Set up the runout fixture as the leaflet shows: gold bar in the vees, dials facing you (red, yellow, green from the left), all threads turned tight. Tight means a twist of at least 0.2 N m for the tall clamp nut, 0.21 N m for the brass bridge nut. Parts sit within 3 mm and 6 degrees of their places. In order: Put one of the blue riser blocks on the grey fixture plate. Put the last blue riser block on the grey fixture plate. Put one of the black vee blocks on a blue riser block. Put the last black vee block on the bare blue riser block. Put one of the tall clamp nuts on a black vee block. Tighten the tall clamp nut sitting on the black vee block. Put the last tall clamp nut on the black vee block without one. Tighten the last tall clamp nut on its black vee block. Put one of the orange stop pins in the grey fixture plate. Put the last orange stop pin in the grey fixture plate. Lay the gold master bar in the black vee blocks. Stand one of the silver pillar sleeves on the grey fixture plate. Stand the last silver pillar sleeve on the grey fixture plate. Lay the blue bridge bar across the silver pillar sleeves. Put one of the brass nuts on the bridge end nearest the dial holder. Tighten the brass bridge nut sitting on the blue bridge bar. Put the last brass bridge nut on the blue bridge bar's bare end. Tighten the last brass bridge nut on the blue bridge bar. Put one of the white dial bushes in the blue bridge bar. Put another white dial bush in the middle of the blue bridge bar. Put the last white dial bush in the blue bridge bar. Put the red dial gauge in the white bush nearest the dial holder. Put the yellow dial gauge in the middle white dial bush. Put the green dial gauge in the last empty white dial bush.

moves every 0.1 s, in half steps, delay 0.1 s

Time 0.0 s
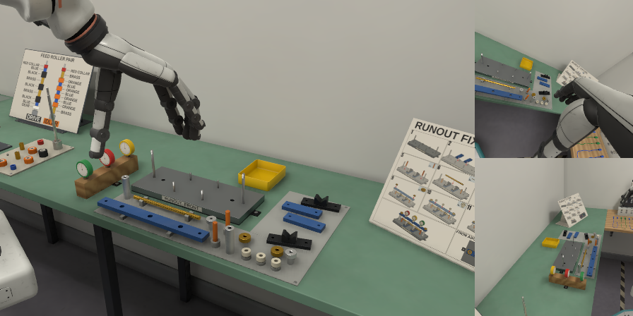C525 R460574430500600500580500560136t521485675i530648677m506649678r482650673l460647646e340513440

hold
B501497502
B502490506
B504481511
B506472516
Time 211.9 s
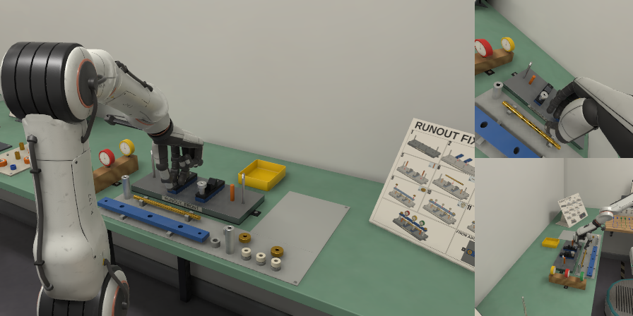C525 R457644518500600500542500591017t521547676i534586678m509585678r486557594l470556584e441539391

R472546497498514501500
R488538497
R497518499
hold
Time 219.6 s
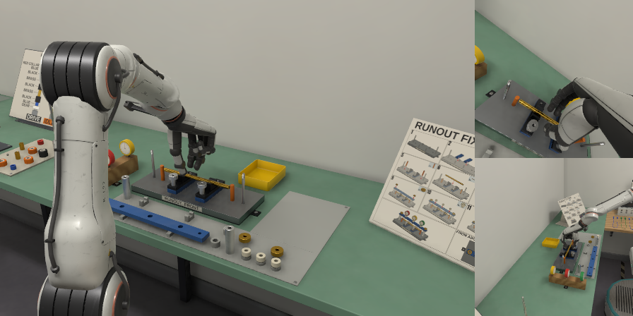C525 R464642541500600501551499586029t522542676i533592678m509591678r486557593l469557583e443543412

R389496489498498501500l500499501
R389500490
R394500491
R405498491499498503500l501500501
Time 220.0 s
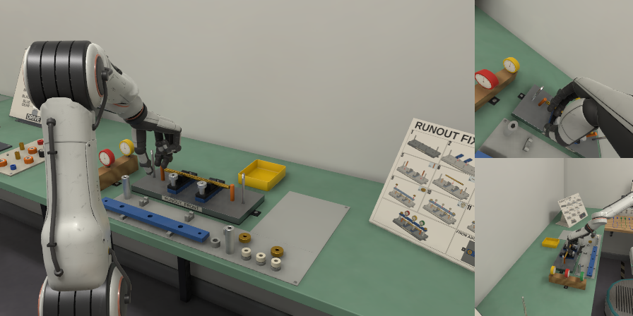C525 R440641539501600500551499586029t522541676i533592678m509591678r486557594l469556584e438542410

R423500492
R443504494
R466504497
R488502498
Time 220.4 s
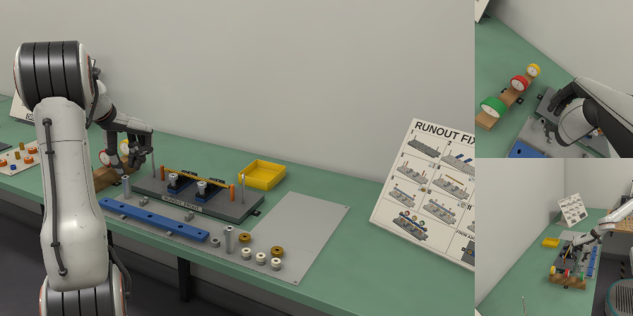C525 R423641537500600500550499586029t522541676i533592678m509591678r486557594l470556585e434543411

hold
R501498497
hold
R501506497
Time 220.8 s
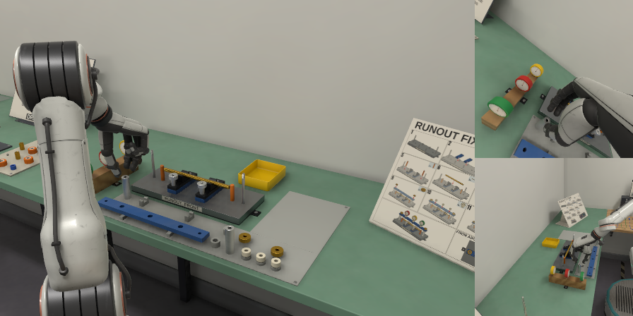C525 R420642537500600500550500586029t522541676i533592678m509591678r486557594l470556585e434543412

R501520497499498503500
R501528497
R502528499
R500522500
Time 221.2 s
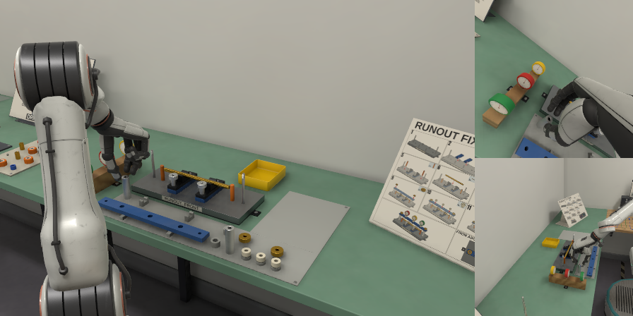C525 R420646537499600499549501587029t522541676i533592678m509591678r486557594l470556585e434543413

R501516497
R501508497
hold
hold
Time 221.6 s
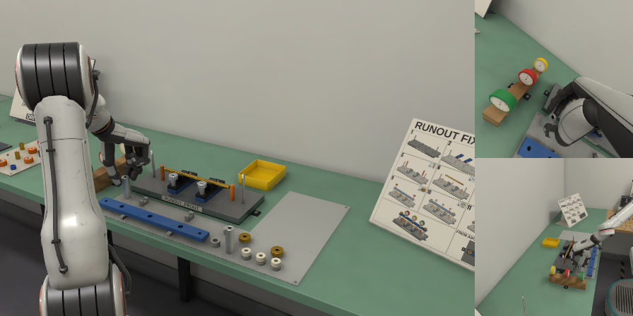C525 R420650537499600499549501587029t522541676i533592678m509591678r486557594l470556585e434544414

R501498497t500501501i500497500m500498500
Rt500503501i500495500m500495500
Rt500504500i500495500
Rt500506500i500494500m500495500
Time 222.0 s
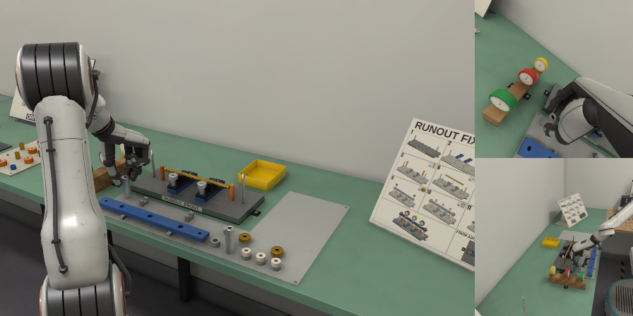C525 R420650537499600499549501587023t522543677i533588678m509588678r486557594l470556585e434544414

Rt500505500i500495500m500495500
Rt500505500i500494500m500495500
Rt500501500i500499500m500499500
Rt500506498i500498499m500499499r500500499l500500499
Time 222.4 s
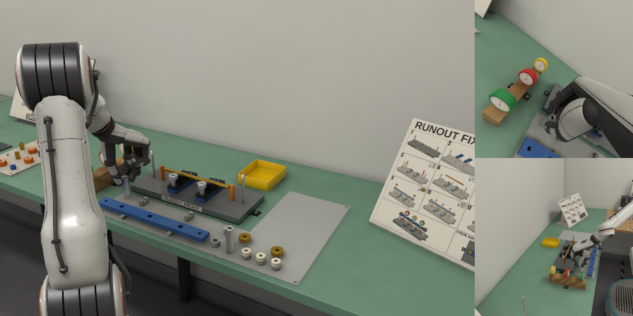C525 R420650537499600499549501587015t522547677i534583679m509584678r486557594l470556585e434544414

Rt500511497i499496498m499496498r500500496l500500496
Rt501513496i499494498m499494497l501500496
R501494497r500500496l501501496
R501478497i499493498m500493497r500500496l501501496
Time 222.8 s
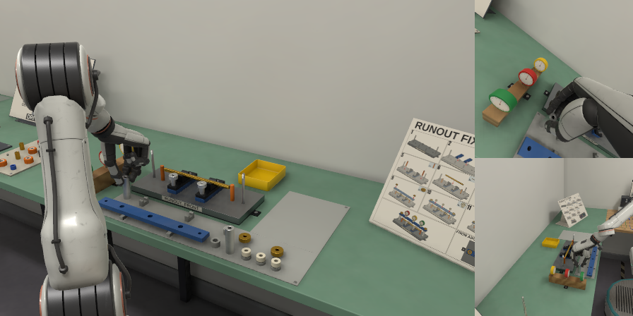C525 R420650537499600499549501587012t521550676i534582678m509584678r486557590l470556581e434544414

R502456499t501511497r500500496
R504430505r500501496l500501497
R508412509r500501496l500501497
R517400519
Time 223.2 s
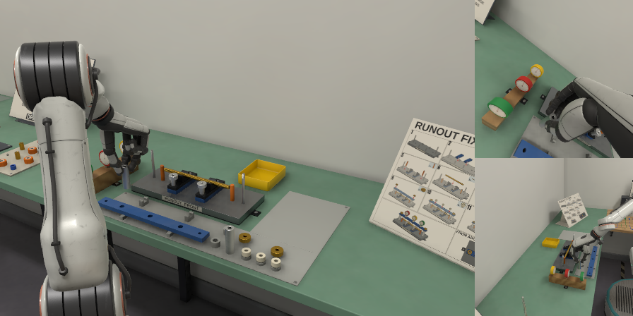C525 R421639538499600500550501587012t521549676i534581678m509584678r486557585l470557576e434543412

R524408531r500501496l500501497
R536426550
R547446565
R550474568r499502499l500501499
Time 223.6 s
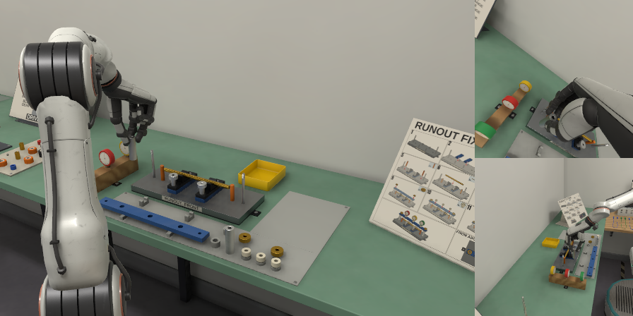C525 R427621547499600499549502587012t521549676i534581678m509584678r486558581l469559573e435543414

R547490565
R536502548
R524504531r500502499
R513502514
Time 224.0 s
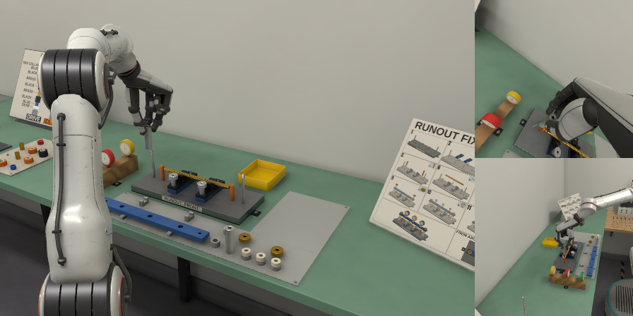C525 R436619560498600498549503587012t521549676i534581678m509584678r486560580l469560572e436548426

hold
hold
hold
R501500497502500499500
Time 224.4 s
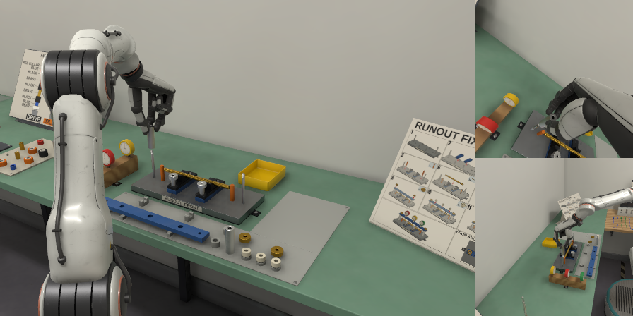C525 R436620561498600499549502587012t521549676i534581678m509584678r486561579l469560572e437549427

R501502497
R499506498502500499500
R499506498
R499506498
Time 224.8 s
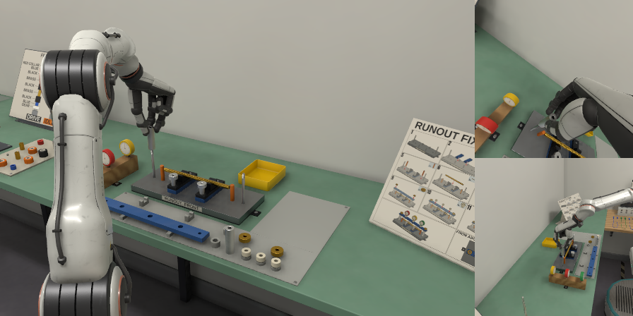C525 R436621561499600500549501587012t521549676i534581678m509584678r486561579l469560572e437549427

R501506497
R501508497
R501506497
R500506496
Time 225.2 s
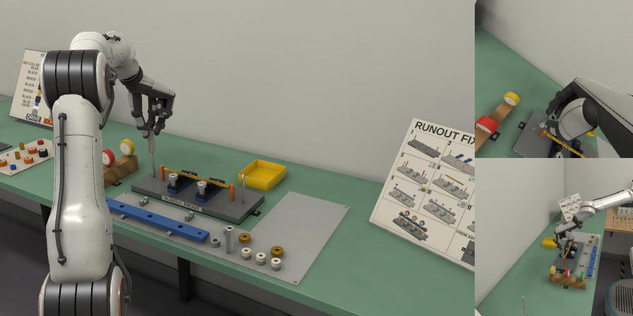C525 R436623562499600500549500587012t521549676i534581678m509584678r486561579l469560572e436549427

R500506496
R501504497
R501502497t502512496i498494498
R501500497
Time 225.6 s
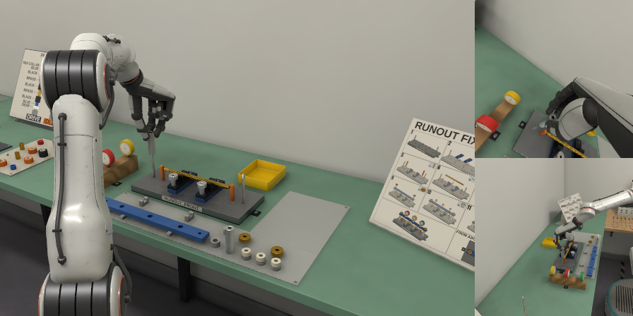C525 R436625561499600500549501587012t521549676i534581678m509584678r486561579l469560572e436549427

hold
Rt502508498i499496498m500495498
hold
R501502497
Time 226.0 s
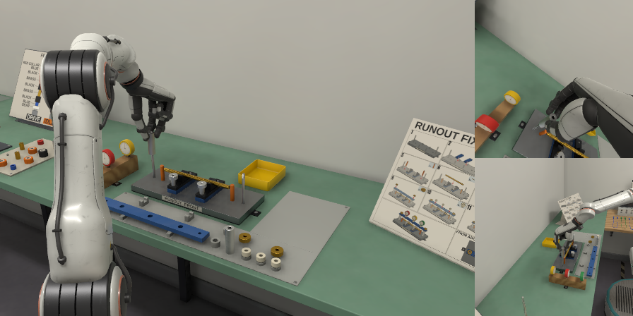C525 R436625561499600500549500587012t522549676i533582678m509584678r486561579l469560572e436549427

R501510497
R501522497
R501532497
R501540497
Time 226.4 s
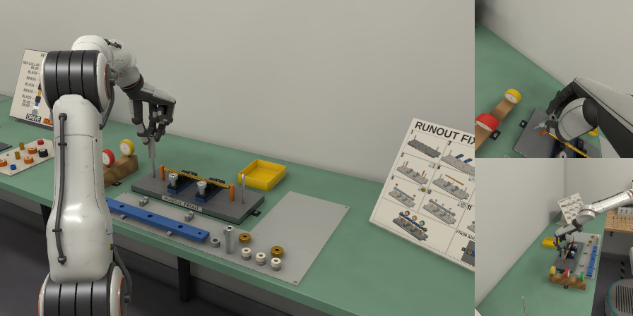C525 R436628561499600500549501587012t522549676i534582677m509583678r486561579l469560572e436549428

R501546497
R501548497
R499544498
R498536496
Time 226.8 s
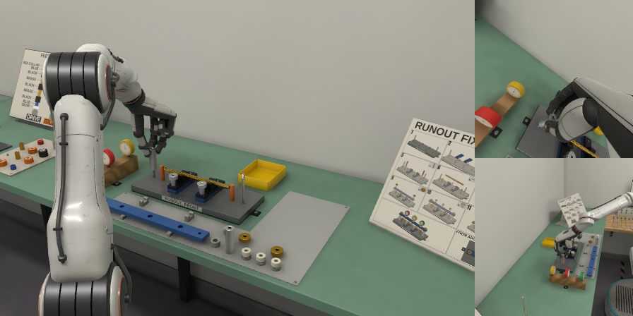C525 R436639561499600500549501587012t522549676i534582677m509583678r486561579l469560572e436550430

R500528496
R501514497
R501506497
hold
